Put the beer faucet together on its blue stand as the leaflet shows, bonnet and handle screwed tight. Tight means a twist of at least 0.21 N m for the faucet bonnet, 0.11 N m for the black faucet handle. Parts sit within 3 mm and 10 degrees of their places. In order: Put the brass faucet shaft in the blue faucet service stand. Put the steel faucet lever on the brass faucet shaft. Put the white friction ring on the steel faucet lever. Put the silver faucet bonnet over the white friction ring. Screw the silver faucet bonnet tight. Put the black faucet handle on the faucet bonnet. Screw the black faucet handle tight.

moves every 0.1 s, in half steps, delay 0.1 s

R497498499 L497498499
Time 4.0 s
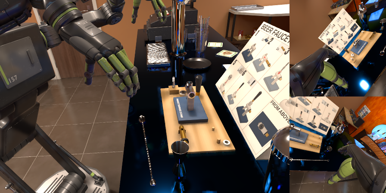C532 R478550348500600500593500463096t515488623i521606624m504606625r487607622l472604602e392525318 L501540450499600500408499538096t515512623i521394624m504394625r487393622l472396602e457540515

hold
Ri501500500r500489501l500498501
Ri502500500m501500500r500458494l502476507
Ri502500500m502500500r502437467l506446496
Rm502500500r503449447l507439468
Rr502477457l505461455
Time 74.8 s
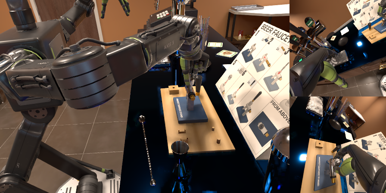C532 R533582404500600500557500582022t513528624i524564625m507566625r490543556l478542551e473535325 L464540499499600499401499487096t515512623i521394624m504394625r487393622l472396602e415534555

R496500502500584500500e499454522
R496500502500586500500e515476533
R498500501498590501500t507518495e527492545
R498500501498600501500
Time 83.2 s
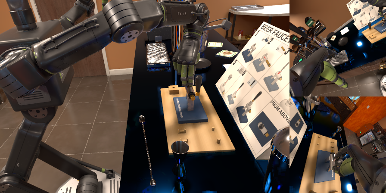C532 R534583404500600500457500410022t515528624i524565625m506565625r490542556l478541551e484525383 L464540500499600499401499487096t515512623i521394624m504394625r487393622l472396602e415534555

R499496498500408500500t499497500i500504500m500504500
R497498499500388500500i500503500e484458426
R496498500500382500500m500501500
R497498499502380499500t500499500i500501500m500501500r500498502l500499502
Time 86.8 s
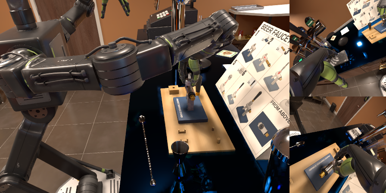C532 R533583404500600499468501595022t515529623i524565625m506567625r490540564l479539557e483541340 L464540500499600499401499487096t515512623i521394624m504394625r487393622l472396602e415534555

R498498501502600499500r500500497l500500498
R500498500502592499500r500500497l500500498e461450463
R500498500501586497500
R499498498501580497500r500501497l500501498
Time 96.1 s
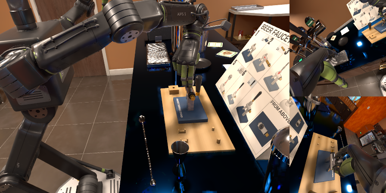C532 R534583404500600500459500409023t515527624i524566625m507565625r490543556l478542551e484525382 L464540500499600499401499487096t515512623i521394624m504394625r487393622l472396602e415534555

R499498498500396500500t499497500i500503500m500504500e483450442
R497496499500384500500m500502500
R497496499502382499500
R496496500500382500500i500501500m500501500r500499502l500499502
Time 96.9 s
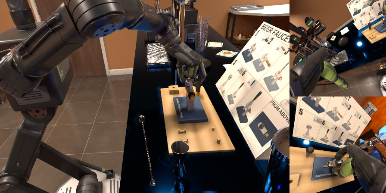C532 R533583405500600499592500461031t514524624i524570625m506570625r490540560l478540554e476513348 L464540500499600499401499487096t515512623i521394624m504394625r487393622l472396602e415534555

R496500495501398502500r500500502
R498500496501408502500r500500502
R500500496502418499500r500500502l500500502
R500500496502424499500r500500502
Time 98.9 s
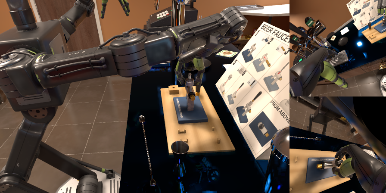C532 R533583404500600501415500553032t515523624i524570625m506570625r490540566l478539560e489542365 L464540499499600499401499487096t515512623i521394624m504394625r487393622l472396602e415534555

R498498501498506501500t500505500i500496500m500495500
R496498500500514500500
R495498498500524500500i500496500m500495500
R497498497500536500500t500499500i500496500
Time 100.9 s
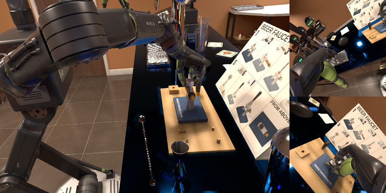C532 R533583405500600499596500528021t515528624i524563625m506565625r491541557l479541552e471519332 L464540500499600499401499487096t515512623i521394624m504394625r487393622l472396602e415534555

R497496499500546500500r499501499e509476540
R497496499500546500500
R497496499500546500500
R497496499500546500500r500502500
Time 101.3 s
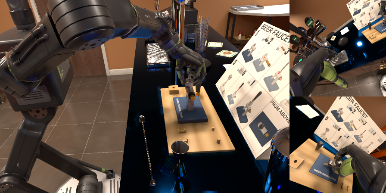C532 R533583405500600500600500494022t514528624i524563625m506565625r490542556l478542551e473515340 L464540500499600499401499487096t515512623i521394624m504394625r487393622l472396602e415534555

R497496499500546500500
R497496499500544500500e510488546
R497496497500544500500
R497496497500546500500m500489496
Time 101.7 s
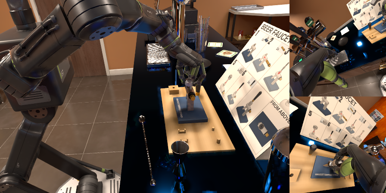C532 R534583405500600500592500461022t514528624i524563625m506566625r490543556l478542551e476513349 L464540500499600499401499487096t515512623i521394624m504394625r487393622l472396602e415534555

R497496497500546500500t503518494m500488495
R497496497500544500500t504521494i498490497m500487495
R497496497500544500500t505523492i498489496m499485494
R497496497500546500500t505524492e510504546
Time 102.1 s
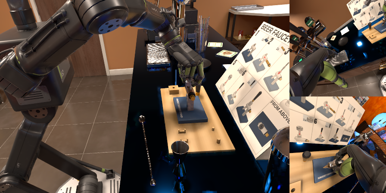C532 R534583405500600500573500432021t513528624i524563625m507566625r490543556l478542551e478513357 L464540500499600499401499486096t515512623i521394624m504394625r487393622l472396602e415534555

R497496497500546500500
R497496497498546501500
R495496498500546500500
R494496496500536500500
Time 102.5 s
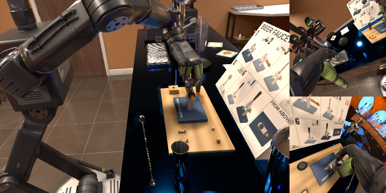C532 R534583405500600500546500411021t511528624i524562625m506566626r490543556l478542551e480514366 L464540500499600499401499486096t515512623i521394624m504394625r487393622l472396602e415534555

R494496496501524502500t509523492m500484493
R494496496501518502500
R494496496500516500500
R497498497500496500500t511524492m498484493
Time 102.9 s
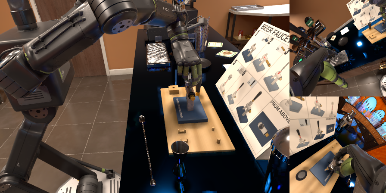C532 R534583405500600500527500404021t511528624i524562625m507566626r490543556l478542551e481516370 L464540500499600499401499487096t515512623i521394624m504394625r487393622l472396602e415534555

hold
hold
hold
hold
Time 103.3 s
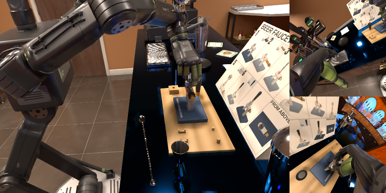C532 R534583405500600500529500404020t516529624i524562625m506566625r490543556l478542551e481516370 L464540500499600499401499486096t515512623i521394624m504394625r487393622l472396602e415534555

R494496496500518500500t504524491i498490496m499483492
R494496496500534500500t504526490i498489496m499482491
R493498494500542500500
R491498495501540502500
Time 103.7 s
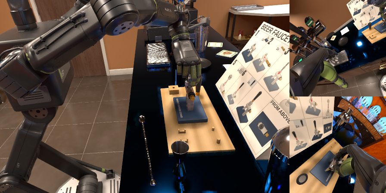C532 R534583405500600500517500401019t515529624i524561624m505566625r490543556l478542551e482518372 L464540500499600499401499486096t515512623i521394624m504394625r487393622l472396602e415534555

R491496495501530502500
R494496496500492500500
hold
R494496496
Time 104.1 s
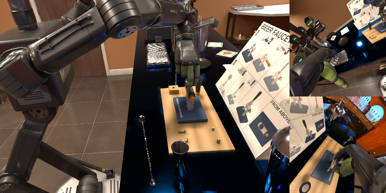C532 R535584404500600500503500400019t514529624i524560624m505567625r490543556l478542551e483520374 L464540500499600499401499487096t515512623i521394624m504394625r487393622l472396602e415534555

R497498497500500500500
hold
R497498497
hold
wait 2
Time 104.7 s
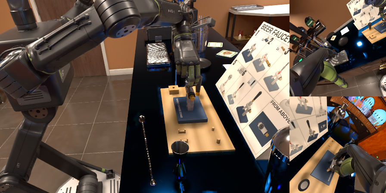C532 R535584405501600500506500400019t515529624i524560624m505566625r490543556l478542551e483520374 L464540500499600499401499486096t515512623i521394624m504394625r487393622l472396602e415534555

R497498497
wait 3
R497498497500484500500t505523492i498492497m500483493
R495496498500468500500t502510498i499497499m500493498
R496496500500458500500t500499500i500501500m500501500
R497492499502456499500t498497500i500502500m500503500
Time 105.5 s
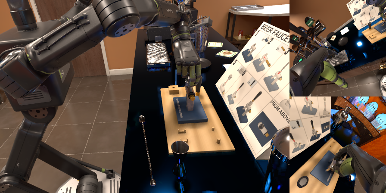C532 R534583405501600500518499402020t516529624i524561624m505566625r490543556l478542551e482518371 L464540500499600499401499487096t515512623i521394624m504394625r487393622l472396602e415534555

R497472499502468499500t498495500i500503500m500505500
R497450499500484500500t498490500i500511500m501510500r500498503l500499501
R502444505500470500500t500491500i499513500m501507500r500499503l501497503e482470490
R508454514500446500500t500494500i499509500m501503500r500498506l501498505e480472476
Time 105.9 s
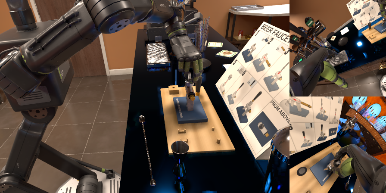C532 R534578405501600500540500408031t515523624i525567625m505572625r490543557l478541551e480514366 L464540500499600499401499487096t515512623i521394624m504394625r487393622l472396602e415534555

R515478524500426500500t500498500i499503500l500499503e490488467
R519506533500416500500r500500504l500500502e499508463
R521522537500412500500r500500502l500500502e504520461
R522526538500412500500t500501500r500500502e508528459
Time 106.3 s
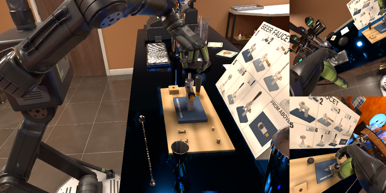C532 R537573411500600500580500439043t515518624i523576625m506576625r490541563l478539556e477511360 L464540500499600499401499487096t515512623i521394624m504394625r487393622l472396602e415534555

R521528537500412500500i500500501r500500502l501500502e511534460
R521528537502412499500r500500502l501500502e511540462
R520530535502410499500r500499501e514546467
R520528535502412499500r500499501
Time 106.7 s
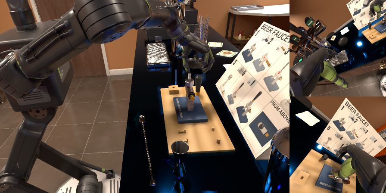C532 R542579419499600499600501502042t515518624i523576626m506575625r490541565l479539558e480518352 L464540500499600499401499487096t515512623i521394624m504394625r487393622l472396602e415534555

R518526531502422499500
R516522526502436499500
R508512514502462499500
R502504504502486499500
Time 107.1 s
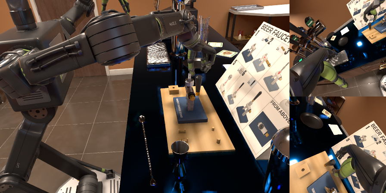C532 R546585427500600499583501556042t515518624i523576626m506575625r490540566l479539559e483529349 L464540500499600499401499487096t515512623i521394624m504394625r487393622l472396602e415534555

R497498497
hold
R497500497t500504500i500494500m500495500
R497514499
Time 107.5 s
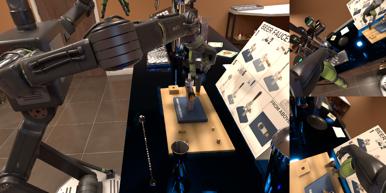C532 R547585427500600500579500561042t515518624i523576626m506575625r490540566l479539559e484531349 L464540500499600499401499487096t515512623i521394624m504394625r487393622l472396602e415534555

R497528499t500504500i500494500m500495500
R497532499t500504500i500493500m500495500
R497528499501500502500i500494500m500495500
R498520496t500503500i500493499m500495500e502504505
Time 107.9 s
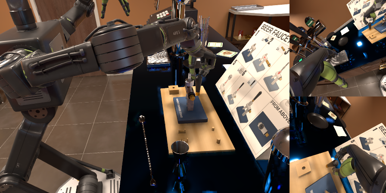C532 R547590427500600500579500561031t515523624i523568626m506569625r490540566l479539559e484533349 L464540500499600499401499486096t515512623i521394624m504394625r487393622l472396602e415534555

R498512496t500504500i500493499m500495500e502500504
R497504499t500504500i500494500m500495500
Rt500504500i500496500m500495500
Rt500499500i500501500m500497500
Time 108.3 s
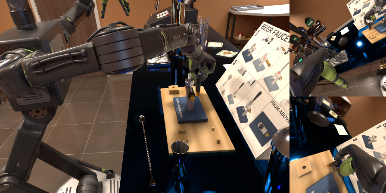C532 R547594427499600500579500561021t515526624i524561626m506563626r490540566l479539559e485534349 L464540500499600499401499487096t515512623i521394624m504394625r487393622l472396602e415534555

Rt501507499i499497499m500498499r500500499
Rt501514496i499494497m500495497r500500497l500500498
Ri499494498l501500497
Rt501513497i499493498m500494498r500500497
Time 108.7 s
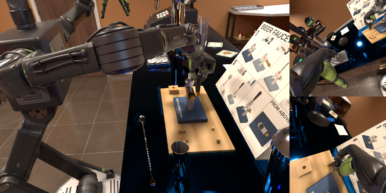C532 R547594428499600500579500561018t515527624i524560625m506562625r490540565l479539559e485534349 L464540500499600499401499486096t515512623i521394624m504394625r487393622l472396602e415534555

Rr500500497l501501497
Rr500500497
Rm500493497r500500497l500500498
R498498496t501513497i499493498r500500497l500500498
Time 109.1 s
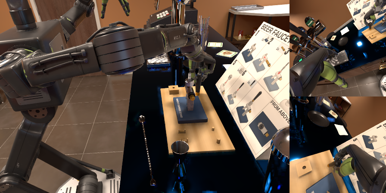C532 R547594428499600500579500561018t515528624i524559625m506562625r490540561l479540555e485534349 L464540500499600499401499487096t515512623i521394624m504394625r487393622l472396602e415534555

R498492496l500500498
R498480496t501514496r500501497l500501498
R498462496500492500500t501515496m500493497
R496448495500480500500i498493497l500501499
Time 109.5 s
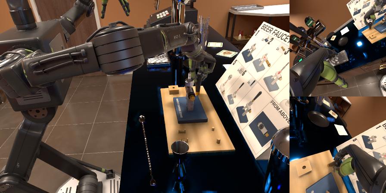C532 R547592427499600500579501561017t515528624i524559625m506562625r490540558l479540552e485533349 L464540500499600499401499487096t515512623i521394624m504394625r487393622l472396602e415534555

R488436483500456500500i498492497m500492497r499501499l500501499
R482428471500432500500
R477430460500422500500t502516496r500502499
R473430455501418502500t502517495m499491496
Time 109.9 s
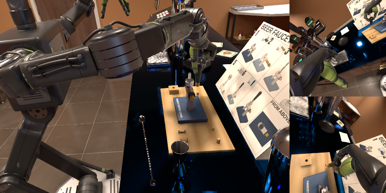C532 R545580424499600499556501583017t515528624i524559625m507562625r490542556l478541551e484534346 L464540500499600499401499487096t515512623i521394624m504394625r487393622l472396602e415534555

R470432454501418502500e506500517
R469434455501418502500e506486532
R469434457500420500500
R470438459501426502500
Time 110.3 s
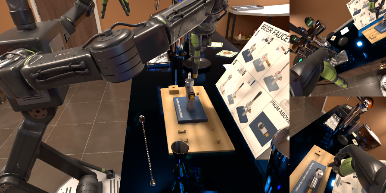C532 R539565415500600499499501600017t515528624i524559625m506561625r490543556l478541551e484535348 L464540499499600499401499486096t515512623i521394624m504394625r487393622l472396602e415534555

R473448460499434503500
R475460463498442501500
R479484472498456501500
R484506479498468501500
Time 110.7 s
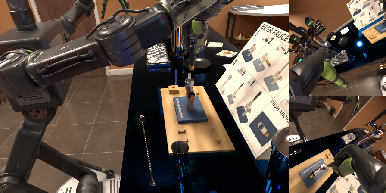C532 R534554406500600500451500587017t515528624i524559625m506561625r490543556l478541551e486530359 L464540500499600499401499486096t515512623i521394624m504394625r487393622l472396602e415534555

R492510488498482501500
hold
R497498497
R495498498
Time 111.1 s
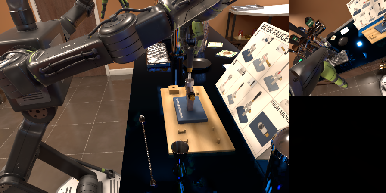C532 R533555404500600499438500579017t515528624i524559625m506561625r490543556l478541551e486531362 L464540500499600499401499487096t515512623i521394624m504394625r487393622l472396602e415534555

hold
hold
R497502497498500496500
R495506498499500492500
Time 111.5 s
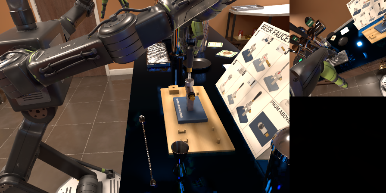C532 R533555404500600499439500579017t515528624i524559625m506561625r490543556l478541551e486531361 L464540500499600499401499487096t515512623i521394624m504394625r487393622l472396602e415534555

R495506498
R495504498
R497504497
R497506499
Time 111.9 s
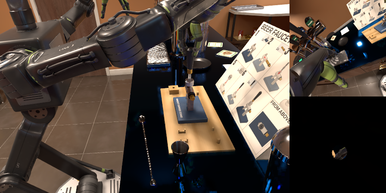C532 R532557404503600498439503579017t515528624i524559625m506561625r490543556l478541551e486532358 L464540500499600499401499487096t515512623i521394624m504394625r487393622l472396602e415534555

R497506499
R497506497
R497504497
hold
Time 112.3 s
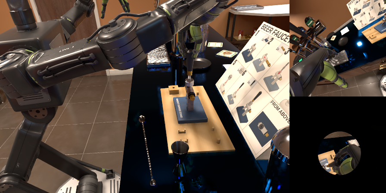C532 R532558404503600498439503579017t515528624i524559625m506561625r490543556l478541551e486533357 L464540500499600499401499486096t515512623i521394624m504394625r487393622l472396602e415534555

hold
hold
R501500497502522504500t501516495m500492497e496498482
R503500497502548505500
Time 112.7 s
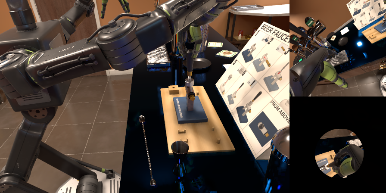C532 R532559404503600498440503580017t515528624i524559625m506561625r490543556l478541551e486533357 L464540500499600499401499486096t515512623i521394624m504394625r487393622l472396602e415534555

R502502495503576503500
R500502496503598501500t501515496m500492497e461502395
R498500496503610501500i499493498
R497502499502612499500
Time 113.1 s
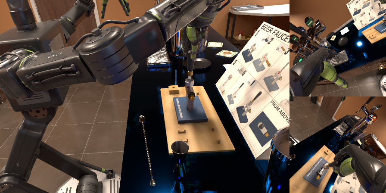C532 R533559404500600499496501600017t514528624i524559625m506562625r490543556l478541551e481533341 L464540499499600499401499487096t515512623i521394624m504394625r487393622l472396602e415534555

R498502501502606499500t502515496e452464443
R498502501502600499500
R498502501502598499500
R498502501502596499500e479446507
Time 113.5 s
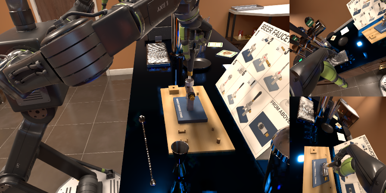C532 R533559404499600500568501574017t514528624i524558625m506562625r490543556l478541551e472526328 L464540499499600499401499486096t515512623i521394624m504394625r487393622l472396602e415535555

R497502499500598500500t503515496
R497502499500602500500
R499500498500606500500e507446569
R499500498498610501500
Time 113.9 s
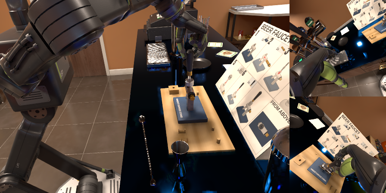C532 R533559404499600501600501508017t514528624i524558625m506562625r490543556l478541551e469515333 L464540499499600499401499487096t515512623i521394624m504394625r487393622l472396602e415534555

R499500498497610499500e517458602
R499500498497612499500
R498502496498612501500t504515496e518482613
R498502496498612501500
